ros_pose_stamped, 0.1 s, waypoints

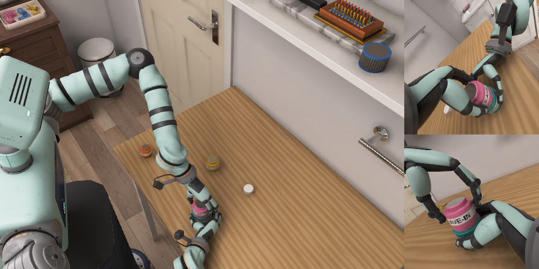R 461 -43 20, -8 93 -37, 100 9 1, 52, tips 14 8 105, 18 72 105, 4 73 105. L 460 -45 68, 0 0 -100, -66 75 0, 54, tips 14 -5 104, 18 -72 106, 4 -72 105. Base. Camera 353 -604 1062, 14 64 -76, 96 -27 -4
right_pose: {position: {x: 0.4608, y: -0.0426, z: 0.0202}, orientation: {x: -0.556, y: -0.612, z: -0.380, w: 0.414}}
right_gripper: {position: 0.0521}
right_thumb: {thumb_x: 0.0137, thumb_y: 0.0081, thumb_z: 0.1046}
right_index: {index_x: 0.0183, index_y: 0.0722, index_z: 0.1053}
right_middle: {middle_x: 0.0040, middle_y: 0.0734, middle_z: 0.1050}
left_pose: {position: {x: 0.4604, y: -0.0451, z: 0.0678}, orientation: {x: -0.352, y: 0.936, z: 0.001, w: 0.003}}
left_gripper: {position: 0.0542}
left_thumb: {thumb_x: 0.0137, thumb_y: -0.0047, thumb_z: 0.1042}
left_index: {index_x: 0.0179, index_y: -0.0715, index_z: 0.1056}
left_middle: {middle_x: 0.0035, middle_y: -0.0716, middle_z: 0.1054}
base: {forward: 0.0000, left: 0.0000, turn_left: 0.000}

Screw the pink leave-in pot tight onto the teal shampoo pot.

right_pose: {position: {x: 0.4607, y: -0.0435, z: 0.0174}, orientation: {x: -0.559, y: -0.613, z: -0.378, w: 0.410}}
right_gripper: {position: 0.0373}
right_thumb: {thumb_x: 0.0132, thumb_y: 0.0394, thumb_z: 0.0976}
right_index: {index_x: 0.0169, index_y: 0.0499, index_z: 0.1022}
right_middle: {middle_x: 0.0034, middle_y: 0.0622, middle_z: 0.1032}
left_pose: {position: {x: 0.4609, y: -0.0459, z: 0.0680}, orientation: {x: -0.353, y: 0.936, z: 0.001, w: 0.002}}
left_gripper: {position: 0.0607}
left_thumb: {thumb_x: 0.0127, thumb_y: -0.0029, thumb_z: 0.1042}
left_index: {index_x: 0.0178, index_y: -0.0762, index_z: 0.1055}
left_middle: {middle_x: 0.0032, middle_y: -0.0757, middle_z: 0.1054}
base: {forward: -0.0002, left: 0.0001, turn_left: 0.000}
